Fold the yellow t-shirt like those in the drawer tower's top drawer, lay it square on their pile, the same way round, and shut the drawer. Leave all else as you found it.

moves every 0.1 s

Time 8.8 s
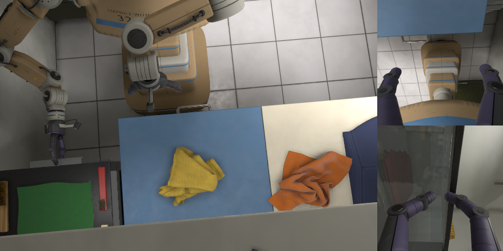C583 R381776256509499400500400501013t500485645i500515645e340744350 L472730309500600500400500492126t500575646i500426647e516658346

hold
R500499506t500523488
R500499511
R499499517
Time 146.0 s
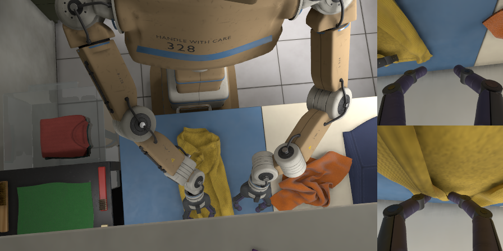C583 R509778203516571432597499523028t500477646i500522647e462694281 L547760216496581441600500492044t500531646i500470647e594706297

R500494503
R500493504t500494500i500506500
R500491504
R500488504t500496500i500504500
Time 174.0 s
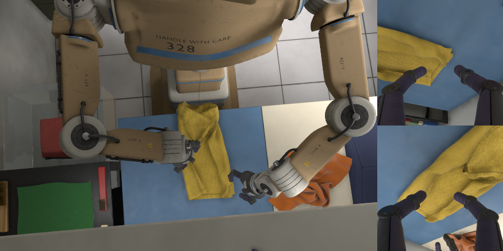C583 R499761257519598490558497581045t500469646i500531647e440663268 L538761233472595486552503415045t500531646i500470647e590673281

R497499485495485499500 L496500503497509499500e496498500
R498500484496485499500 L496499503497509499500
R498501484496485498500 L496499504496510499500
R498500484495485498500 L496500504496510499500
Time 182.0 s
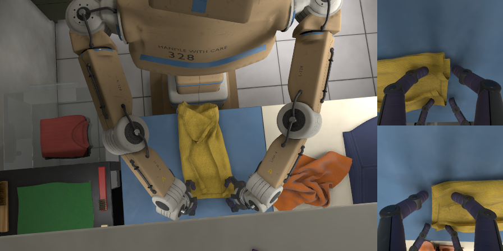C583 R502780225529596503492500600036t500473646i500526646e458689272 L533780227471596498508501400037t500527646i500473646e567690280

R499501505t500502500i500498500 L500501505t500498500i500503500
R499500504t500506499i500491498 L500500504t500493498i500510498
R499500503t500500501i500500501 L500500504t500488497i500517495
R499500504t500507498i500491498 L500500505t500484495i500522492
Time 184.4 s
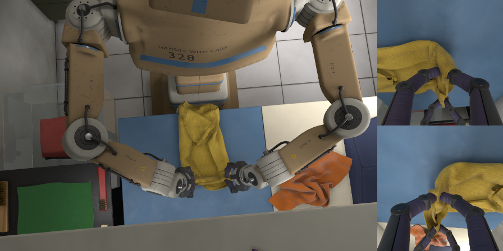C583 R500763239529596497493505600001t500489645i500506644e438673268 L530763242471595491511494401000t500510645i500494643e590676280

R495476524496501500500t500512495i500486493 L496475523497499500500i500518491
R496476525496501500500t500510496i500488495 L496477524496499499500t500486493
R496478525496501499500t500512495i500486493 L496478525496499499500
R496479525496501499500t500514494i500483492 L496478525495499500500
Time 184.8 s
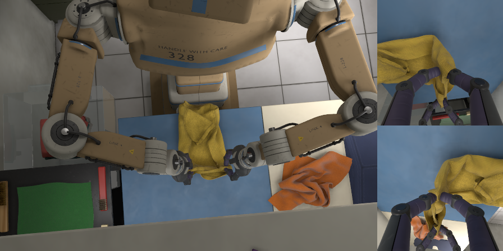C583 R498754250530595489495513599000t500489645i500506644e430665269 L529753252472595484513488402000t500510645i500494643e596670281

R496479525496502500500t500515493i500481490e492484504 L496479526495498500500
R496480525495502500500e497481505 L496481525496498499500
R496483523495501500500t500515492i500480490e497485504 L497483523496499499500e497484502
R497485521496501500500t500514493i500483491 L497485521496499499500
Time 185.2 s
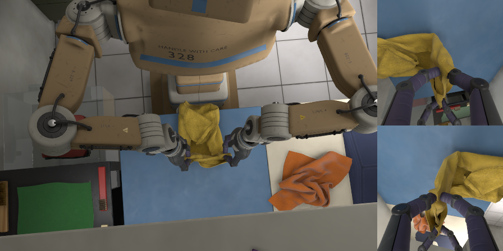C583 R497746259530593481497520598000t500490645i500506644e427658271 L528746262473593476515480403000t500511645i500494643e597664283

R498488517497501500500t500512494i500485493 L497488517497499500500
R498492512t500507497i500492497 L498492512498500500500
Rt500506498i500493498 L499496507
R500498502500500500500
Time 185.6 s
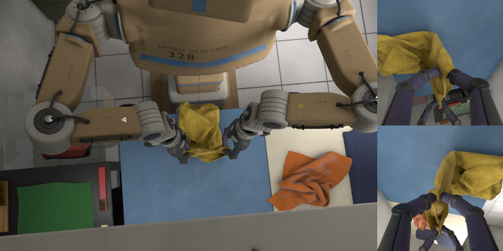C583 R496743263530593479498522597001t500489646i500507645e427655272 L527743266473593474515477404000t500511645i500494643e595661283

Rt500507497 L500499501
Ri500492497
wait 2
R501499501 L500498500
R502499500 L499498500
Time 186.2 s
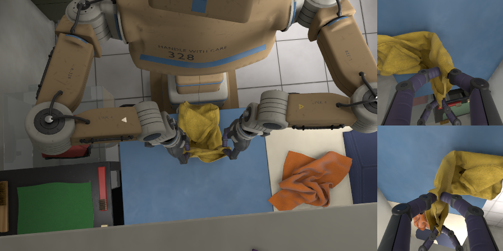C583 R497743263530593479498522597001t500489646i500507645e427655272 L527743266474593474515477404000t500511645i500494643e595660283

L499499500
hold
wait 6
R500499501
R500499500 L500498500 B499500500
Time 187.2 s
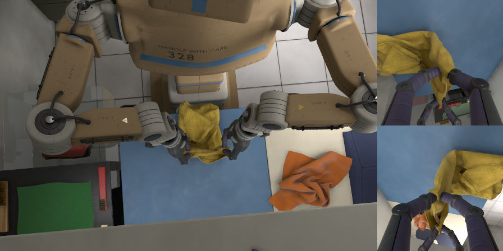C583 R497743263530593479498522597001t500489646i500507645e427655272 L527743266474593474515477404000t500511645i500494643e595661283

R500499498 L501498498 B497500500
R501499497 L501499497 B496500500
R501498497 L501499497 B495499500
R501498496 L501499495 B494499500
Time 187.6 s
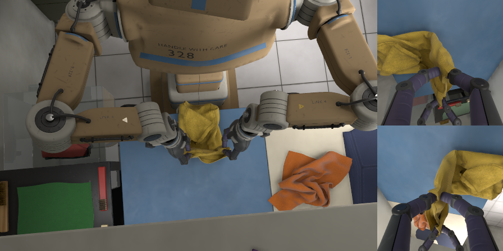C583 R497743263530593479498522597001t500489646i500507645e427655274 L527743266473593474515477404000t500511645i500494643e595661284

R501499494 L501499494 B493499500
R501499493 L501499493 B492499501
R502499492 L501498492 B490499501
R502498491 L501498492 B489499500
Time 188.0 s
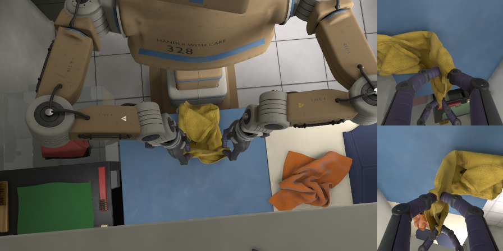C583 R497744263530593479498522597001t500489646i500507645e427656277 L527743265474593474515478404000t500511645i500494643e595661288

R502498490 L502498490 B489499500
R502499490 L502499489 B488499500
R502499488 L502499488 B487499500
R502498488 L502499488 B486499501
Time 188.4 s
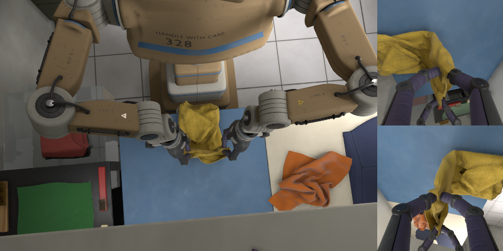C583 R497744263530593480498522598001t500489646i500507645e426657282 L527743265474593474515478404000t500511645i500494643e595662293

R502498487499501500500 L502498487 B486499501
R502499486 L502498487 B485499500
R502499485 L503499486 B484498500
R502498486 L503499485 B484498501
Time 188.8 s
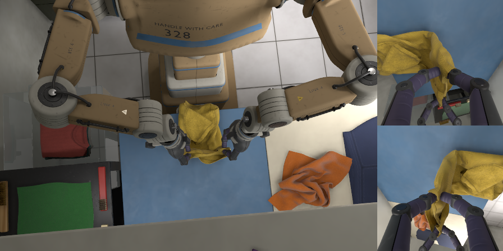C583 R497744262530593479498522597001t500489646i500507645e426658288 L527743265474593474516478404000t500511645i500494643e594663300

R502498486 L502498485 B484499501
R503499485 L502499485 B483499500
R503499484 L503499484 B483498500
R502498485 L503498485 B483498501
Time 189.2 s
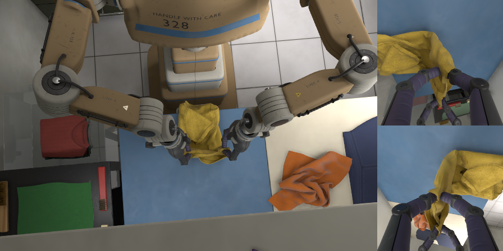C583 R497743262530593479498522597001t500489646i500507645e427659294 L527743265474593474516478404000t500511645i500494643e592664307

R502499485 L502498485 B483498501
R503499484 L503499485 B483499501
R502498484 L503499484 B483499500
R503498486e510500500 L503499485 B483498500
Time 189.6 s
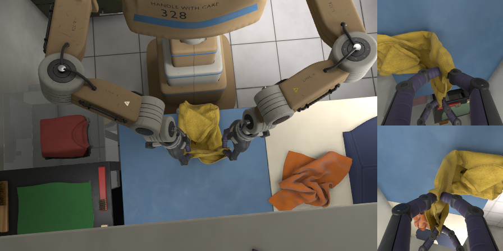C583 R497743262530593479498522597001t500489646i500507645e430660301 L527743265474593474516478404000t500511645i500494643e588664313

R502499486 L502498485 B484498501
R501498486 L501498486 B484499501
R502499486 L502499486 B484499500
R502498487 L503498488 B486498500
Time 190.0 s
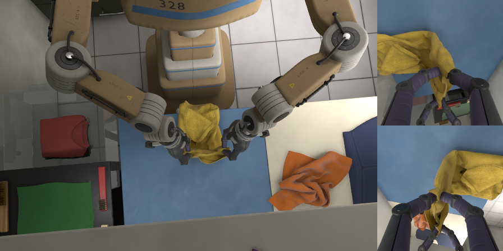C583 R497743263530593479498522597001t500489646i500507645e432660307 L527743265474593474516478404000t500511645i500494643e584665320

R502499487 L502498488 B486498501
R501499488 L502499488 B487499501
R502498490 L502499489 B487499500
R502498491 L502498490 B488499500
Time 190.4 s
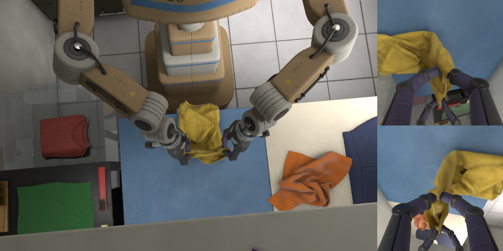C583 R497743262530593479498522597001t500489646i500507645e436662313 L527743265474593474516478404000t500511645i500494643e579665325

R501498492 L501498492 B490499500
R501499491 L501499492 B491499500
R501499493 L501499493 B491499501
R501499495 L502498494 B492499501
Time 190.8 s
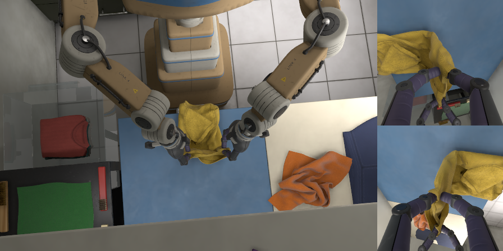C583 R497744262530593479497523597001t500489646i500507645e439663317 L527743265474593474516478404000t500511645i500494643e575666329

R501498496 L501498497 B494500500
R500498496500501500500 L501499497 B495500500
R501499498 L501499498 B496500500
R500499500 L500499499
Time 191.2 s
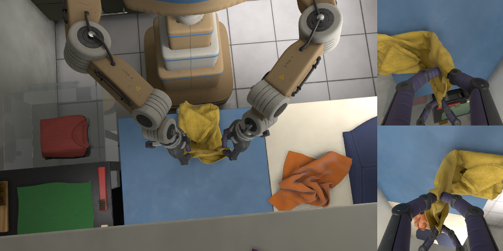C583 R497744263530593479498522597001t500489646i500507645e441664320 L527743265474593474516478404000t500511645i500494643e573666331

R499498501 B499500500
L500499501500501500500
hold
hold
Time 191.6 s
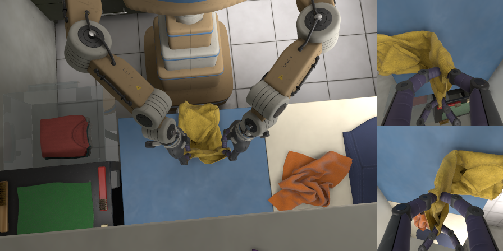C583 R497743263530593479498522597001t500489646i500507645e441664320 L527743265473593474515478404000t500511645i500494643e572667331

hold
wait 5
R498494507498501500500 L499494508498499500500
R496490514496501499500 L498490514496499499500
R495489521494502499500 L497489521494498499500
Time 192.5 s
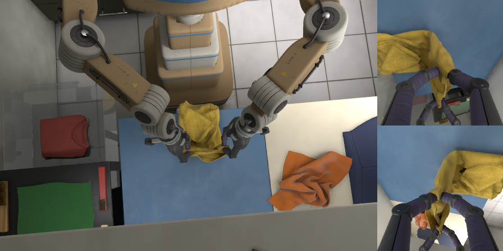C583 R496742265530592476499525597001t500489646i500507645e436662320 L526741267474592471516475405000t500511645i500494643e576665331

R494491525492502499500 L495491526492498499500
R495497528492502499500 L495497528492498499500
R495503529492502499500 L495503529492497499500
R495507529492502499500 L495508529492497500500
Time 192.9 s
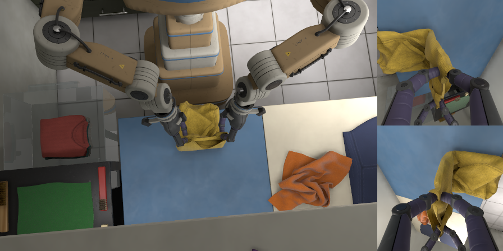C583 R494740276530588463503538593001t500489646i500507645e425659320 L524740279477588459520463409000t500511645i500494643e586664333

R495509528493503499500 L495509528493498500500
R496512527494503500500 L496512527493498499500t500485493
R497513525494502500500 L496513525493498499500
R497516525493502500500 L496516525494498499500
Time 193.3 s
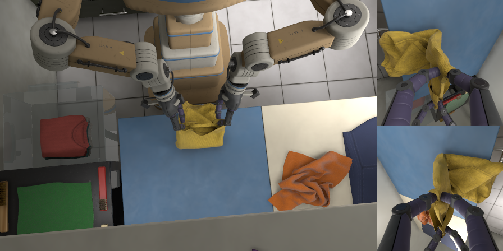C583 R492745287530583453507547588001t500489646i500506645e424661320 L523745289479583448522453415000t500511645i500494643e587667333

R496518525493502499500e512511497 L496518524494498499500
R496519522494502499500 L496519522494498499500
R497520521494502500500 L497520521493498499500
R497520520493502500500 L497521520493498499500e478516496
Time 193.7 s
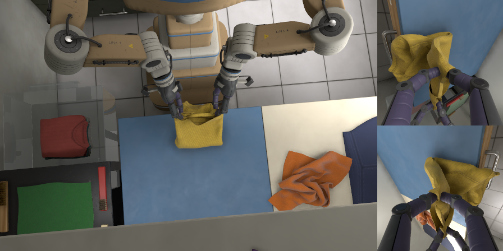C583 R491754296529578445510555583001t500489646i500506645e430667318 L521754298482578440524444420000t500511645i500494643e581674331

R497521519493502500500t500508497 L497521519494498499500
R498520517494502500500 L498519517495498499500
R499517514495502500500 L498517514495498499500
R499513510 L498514511496499500500
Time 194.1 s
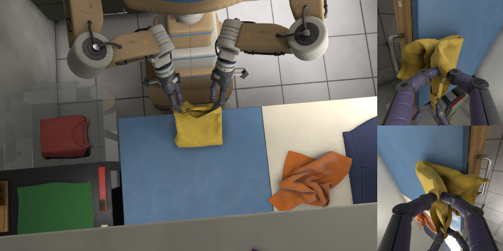C583 R490763302528573437512562577000t500489646i500506645e440676318 L521763305484573434526438426000t500511645i500494643e571681330

R499509507498501500500i500492497 L498509507497499500500
hold
R500500503499500500500
L500498502
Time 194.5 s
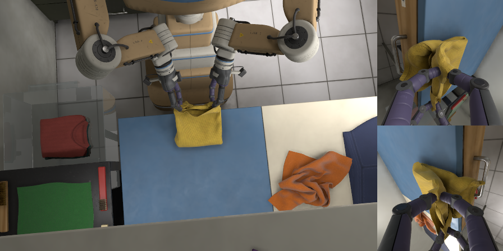C583 R490765304528571436513564576000t500489646i500507645e443679319 L520766306484571432526436428000t500511645i500494643e568685330

hold
hold
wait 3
R499502503 L500502504
R499505506 L500507507
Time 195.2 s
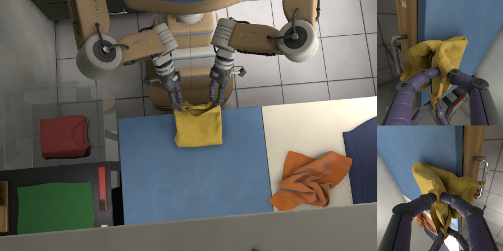C583 R490766304528571436513564576000t500489646i500507645e443680319 L520766307484571432526436428000t500511645i500494643e567685330

R499509508501500500500 L499511508501501500500
R500511509 L499514509
R500511508501499500500 L500513508501500500500
R500510507502499500500 L500511507502500500500
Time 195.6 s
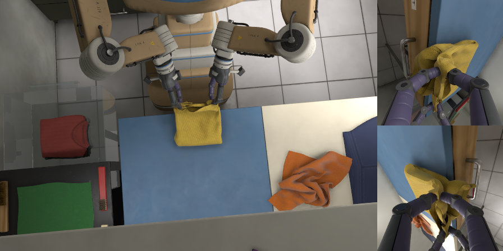C583 R490771306528572436512563577000t500490646i500507645e443684319 L520772309484572433526437427000t500511645i500494643e567690331

R499508506 L499508505
R499505505 L499506504
hold
R500499502
